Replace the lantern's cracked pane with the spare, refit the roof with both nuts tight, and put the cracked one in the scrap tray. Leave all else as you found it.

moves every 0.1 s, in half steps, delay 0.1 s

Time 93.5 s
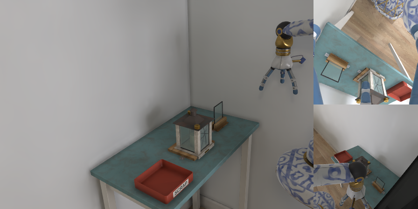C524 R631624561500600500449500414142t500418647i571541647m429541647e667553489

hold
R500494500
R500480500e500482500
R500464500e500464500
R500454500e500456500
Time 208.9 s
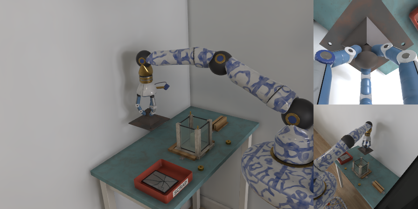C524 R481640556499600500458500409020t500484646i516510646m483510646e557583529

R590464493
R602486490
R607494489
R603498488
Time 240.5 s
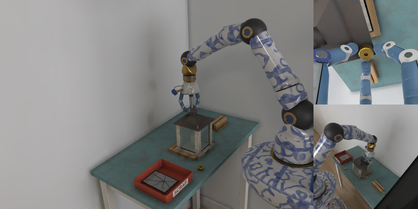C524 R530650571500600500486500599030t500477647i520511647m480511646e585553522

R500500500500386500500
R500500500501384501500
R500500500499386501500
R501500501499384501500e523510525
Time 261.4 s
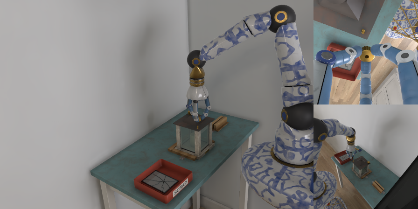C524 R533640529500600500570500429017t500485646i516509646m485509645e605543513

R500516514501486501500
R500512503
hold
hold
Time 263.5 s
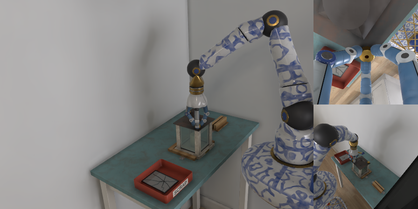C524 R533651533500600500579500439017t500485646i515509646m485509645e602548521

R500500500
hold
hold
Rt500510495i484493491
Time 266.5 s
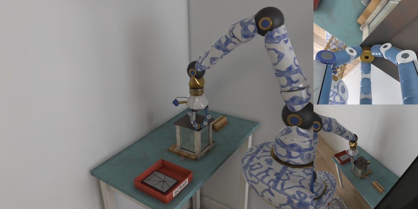C524 R533652532500600500567500574017t500485646i515509645m485509645e589541498

R499502504501616499500
R500502503501616499500
R500502503500610500500t500507497i488495495m512494494
R500502503500586500500t500502499i496498498m504498498
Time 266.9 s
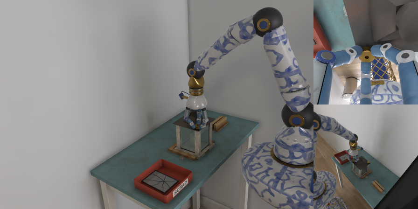C524 R533652533500600500600500507017t500485646i515509645m485509645e587542496

R500502503501558499500t500499500i501500500m499500500
R501502501501544499500t500499500i501501500m499500500
R501502501500540500500t500498500i501501500m499500500
R501502501500540500500t500498500i502502500m498501500e488502486
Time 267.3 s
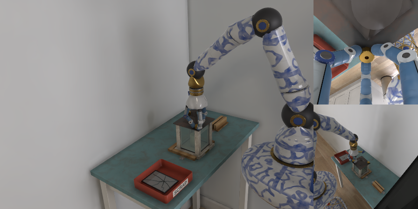C524 R533652533500600500591500459021t500483646i517510646m483510646e586542494

R501500501500532500500t500497500i502502500m498501500e483502478
Ri501501500m498501500
Rt500496500
Ri501500500m499500500
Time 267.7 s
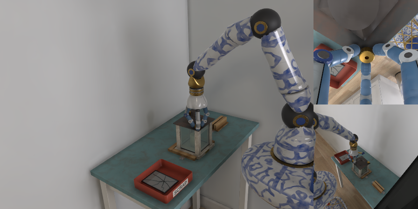C524 R533652533500600500584500446026t500481646i518511646m481511646e584542491

Rt500497501i501500501
R501496499500470500500
R501490496500422500500i501501501
R501488496500392500500t500499500
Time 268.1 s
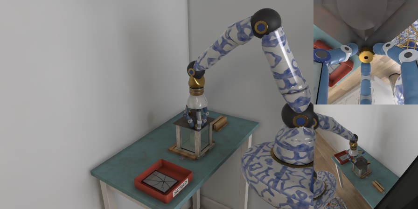C524 R533651533500600500593500462029t500477647i519511646m480511646e585542492

R501490499500386500500
R500494500500386500500i501500500
R500498500499384501500
R500500500499384501500
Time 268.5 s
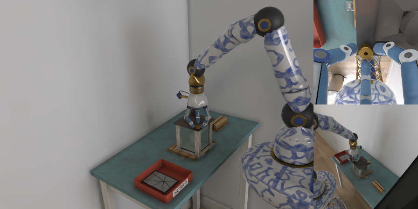C524 R533649533500600500583500556030t500476647i520512647m480511646e588541494

R500500500500384500500
R500500500500384500500
R500500500499384501500
R500500500499384501500
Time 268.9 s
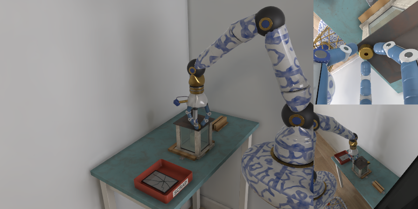C524 R533650533500600500509500600030t500476647i520512647m480511646e589541496

R500500500499384501500
R500500500500384500500
R501500501500384500500
R500500500500384500500
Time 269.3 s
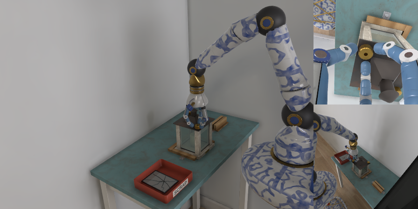C524 R533650533500600500437500577030t500476647i520512647m480511646e590541497

R500500500499384501500
R500498500499384501500
R500498500500384500500
R500500500500384500500
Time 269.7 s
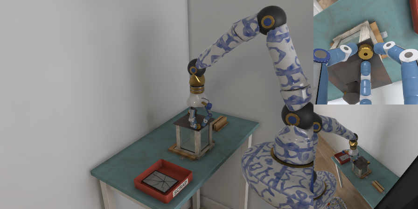C524 R533649533500600500401500488030t500476647i520512647m480511646e592541500

R499500501500386500500
R500500500500386500500
R500500500499386501500
R500502500499382501500
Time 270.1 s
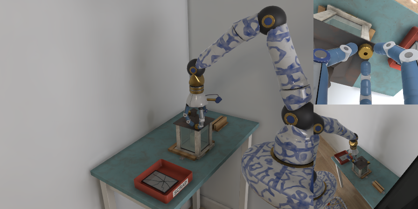C524 R533650533500600500446500416030t500476647i520512647m480511646e593541503

R500504500501384501500
R500506500501386501500
R501508499500386500500t500501500i499500500
R500506500500384500500t500505500i496498500m503498501
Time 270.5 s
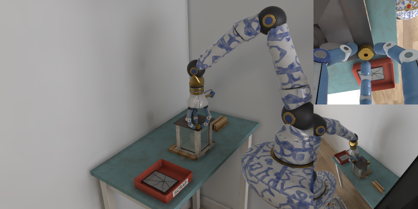C524 R533651533500600500520500402030t500476647i520512647m480511646e594542506

R500502500499386501500
R500500500499446501500t500505500i496497500m504498500
R501500501500542500500t500505500i495497500m505497500
R500500500500600500500t500505500m505497500
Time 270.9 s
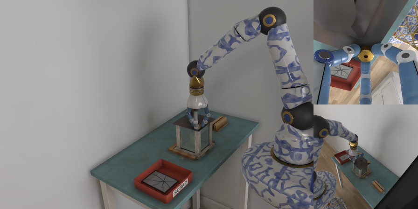C524 R533651533500600500567500425022t500481647i517509647m483510647e596543509

R500500500501614499500t500501499i498500499m501499499
R500500500501616499500t500506497i491497496m507496496
R499500499500614500500t500510495i485493492m513492492
R500500500500616500500t500513493i482491489m516490490
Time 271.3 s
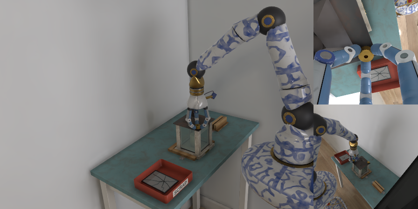C524 R533652533500600500486500401019t500483647i516508647m485509647e593542505

R500500500500614500500i482491490m515491491
R500498500500614500500
R500498500499618499500i483492491
R499498499499618499500
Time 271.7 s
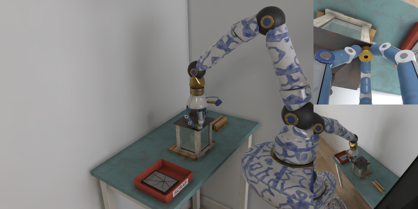C524 R533652533500600500415500447017t500484646i515508646m485508646e592542502

R499498499501616499500
R500498500501614499500
R500498500500616500500
R500498500500614500500
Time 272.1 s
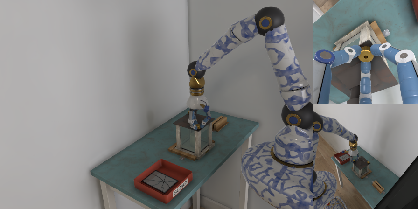C524 R533652533500600500405500533017t500483646i515508646m485508646e590541499

R500498500500616500500
R500498500500616500500
R500498500500616500500
R500498500500616500500
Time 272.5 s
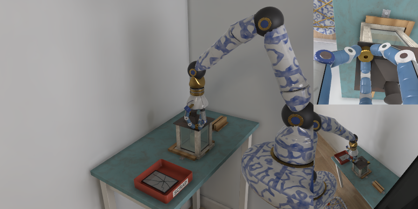C524 R533652533500600500465500594017t500483646i515508646m485508646e588541497

R500498500500618500500
R500498500500616497500
R500498500500616497500
R500498500500616500500
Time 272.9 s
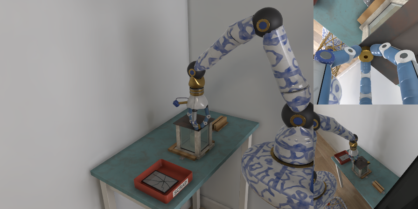C524 R533652533500600500560500580017t500483646i515508646m485508646e586541494

R501498499501616501500
R501498499501614499500
R500498500501614499500t500511495m514493492
R500498500500616500500t500506498i492496496m507496497
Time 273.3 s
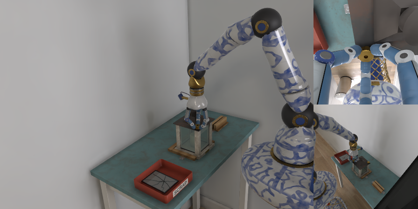C524 R533652533500600500599500515017t500484646i515508646m485508646e585541492

R501498499500616500500t500499500i500500501m500499500
R501498499500584500500i501501500m499500500
R500500500500538500500t500499500i501501500m498501500
R500500500t500499499i501501499
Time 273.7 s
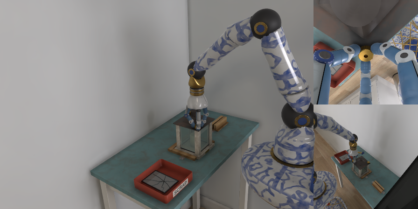C524 R533652533500600500584500446021t500481647i518509647m484509646e583542489

Rt500497499i502502499m497502499
Rt500496499i503502499
Rt500498500i502502500m497501500
R500496500500470500500t500499501m498501501
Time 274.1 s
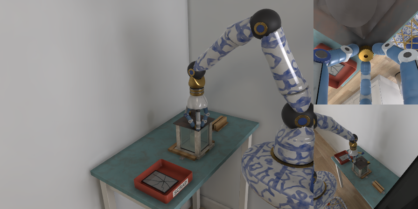C524 R533652532500600500584500446027t500478646i519510646m482510645e583542489

R500492500500422500500t500499501
R501490501500394500500
R501492501500384500500i500501500m499501500
R500496500500384500500
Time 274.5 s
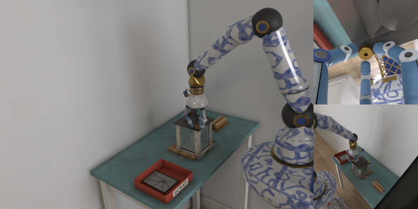C524 R533650533500600500600500504029t500477646i520511646m480511647e585541491

R500498500500384500500
R500498500499384501500
R501500501499384501500
R501500501500386500500
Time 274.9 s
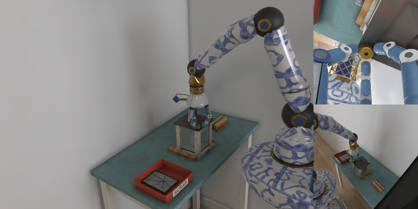C524 R533650533500600500560500580030t500477647i520512646m480512646e587541493

R500500500500384500500
R500500500499386501500
R500500500499384501500
R500500500500384500500
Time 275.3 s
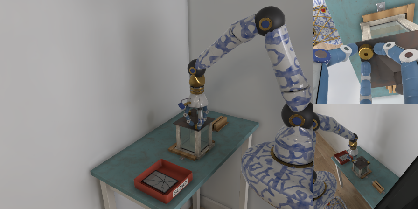C524 R533650533499600500476500597030t500477647i520512646m480512646e589541495

R500500500500384500500
R500498500500384500500
R501498501500384500500
R500500500500384500500
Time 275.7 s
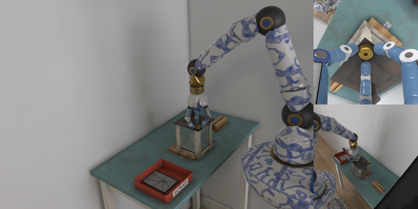C524 R533650533500600500405500532030t500477647i520512646m480512646e590541498

R499500501500386500500
R499500501499386501500
R500500500499384501500
R501500501500384500500
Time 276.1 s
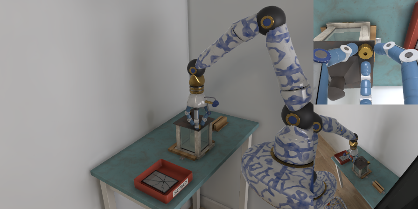C524 R533650533500600499409500458030t500477647i520512646m480512646e591541500

R500500500500382500500
R500500500500384500500
R503502500501386501500e512502520
R501506499500386503500
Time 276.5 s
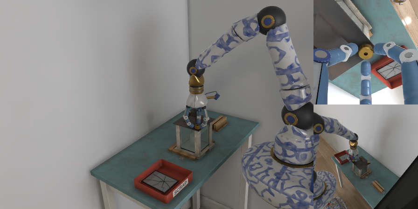C524 R533650533500600500476500403030t500477647i520512646m480512646e592541502

R500510500499384501500
R499508501500384500500t500505500i496498500m504498500
R500502500500386500500
R500500500500446500500t500505500i496497500m504498500
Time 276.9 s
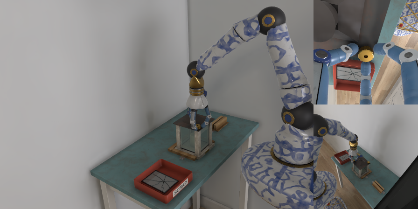C524 R533652533501600500560500420027t500479647i519511646m481511646e594542508

R500500500500540500500t500505500i496497500m504498500
R500500500500600500500t500499500i496497500m504498500
R500500500500614500500t500499500i500501500m504497500
R501500499500616500500t500504498i495498498m503498498
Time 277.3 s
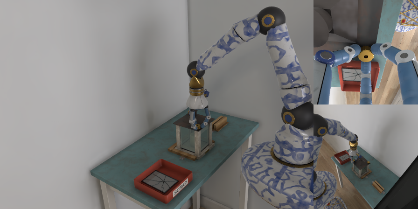C524 R533652533500600500531500405021t500481647i516508647m484510647e594542507

R500500500501616499500t500511496i490495495m508494495
R501500501500616497500t500516493i484491491m513491491
R500498500500616500500i484491491m514489491
R500498500500616500500i485490491
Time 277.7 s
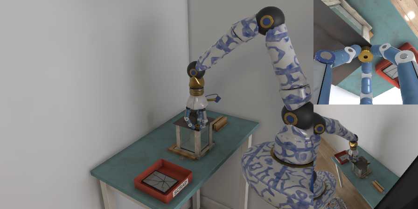C524 R533652533500600500446500416018t500483646i515509646m486510646e592542504

R500498500500616500500
R500498500500616500500m514488491
R500498500500616500500
R500498500499616499500
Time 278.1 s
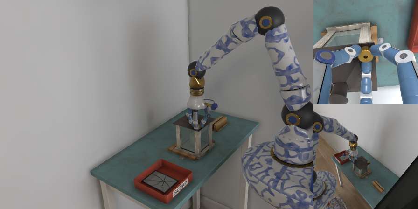C524 R533652533500600500401500489018t500483646i515508646m486510646e590541500

R500498500499616499500
R501498499501616499500
R501498499501616499500
R501498499500616500500
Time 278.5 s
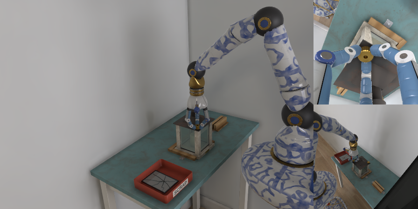C524 R533652533500600500437500577018t500483646i515508646m486510646e588541497

R501498499500616500500
R501498499500616500500
R501498499501616499500m513487491
R501498499501616499500
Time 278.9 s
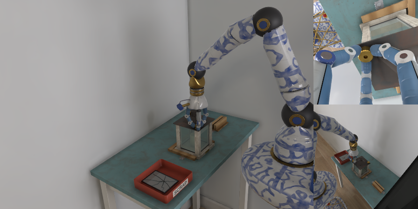C524 R533652533500600500520500598018t500483646i515508646m486510646e587541495

R501498499500616500500
R501498499500616500500
R500498497500616500500
R500498497501616499500
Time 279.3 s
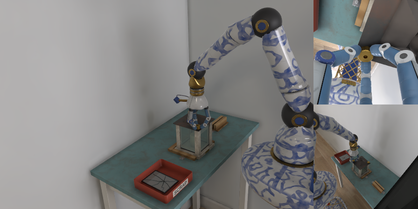C524 R533652533500600500588500547018t500483646i515508646m485509646e585541492

R501498499501616499500t500513494i486491492m513489492
R500500500500616500500t500506498i493496497m506495497
R500500500500616500500t500500499i500501500m500501500
R500498500500586500500t500499500i501501500m499502500
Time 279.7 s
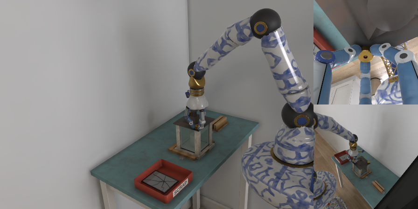C524 R533652533500600500592500461019t500482647i515508647m485508646e583542489

R500500500500536500500t500499500i501501500
Rt500498500i501501500m498501500
Rt500497500i502502500m497502500
Rt500496499i503502499m497502500
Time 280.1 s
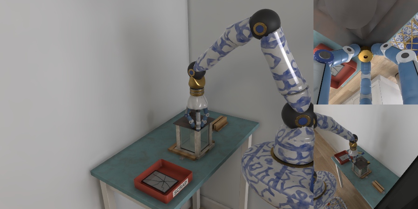C524 R533652533500600500584500446023t500481647i517509647m483510646e583542489

Rm498501500
R500496500500470500500t500498500i502501500
R499490499500422500500m499500500
R499490499500394500500
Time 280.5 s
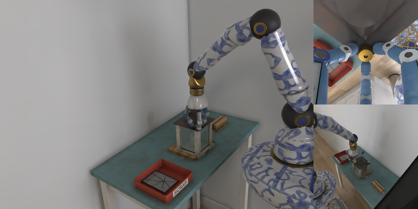C524 R533651533500600500592500462029t500477646i520511646m481511646e583542489

R501492499500386500500
R501496501500384500500
R501498501500382500500
R500498500500384500500
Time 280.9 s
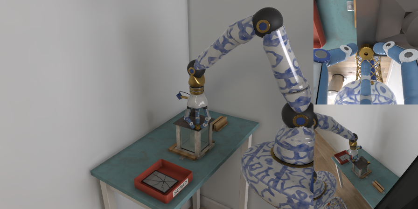C524 R533650533500600500588500547030t500477647i520511647m480511646e586541491

R500500500499386501500
R500500500499386501500
R500500500500384500500
R500500500500384500500
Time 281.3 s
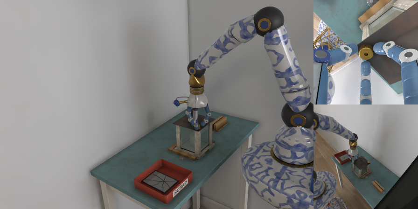C524 R533650532500600500520500598030t500477647i520511647m480511646e587541494

R500500500499384501500
R500498500499386501500
R500498500500384500500
R500500500500384500500
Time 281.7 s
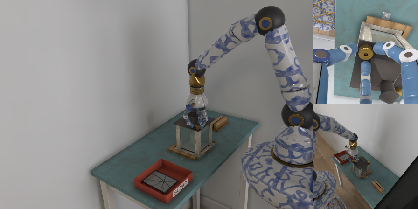C524 R533650532499600500437500578030t500477647i520511647m480511646e589541496

R500500500500384500500
R501500501500384500500
R500500500500386500500
R500500500500386500500
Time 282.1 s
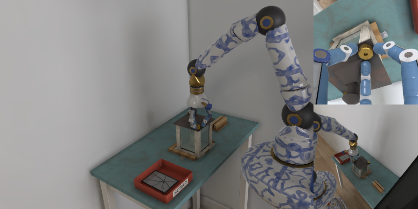C524 R533650533500600500400500499030t500477647i520511647m480511646e590541498

R500500500499386501500
R500500500499384501500
R500498500500384500500
R500500500500384500500
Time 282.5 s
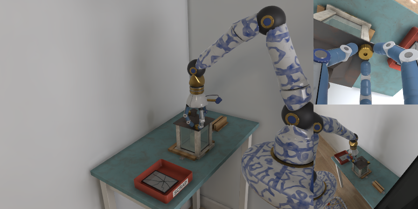C524 R533650533500600499437500423030t500477647i520511647m480511646e592541501

R500504500500384500500
R500506500500384503500
R500510500500384503500t500501500
R500508500500384500500t500505500i496498500m504498500
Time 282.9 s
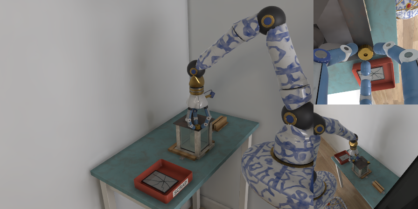C524 R533651533500600500520500402030t500477647i520511647m480511646e593542504

R500502500500384500500
R501500501500446500500t500505500i496498500
R501500501500542500500t500505500i495498500m504498500
R500500500500600500500t500501500i496498500m504498500
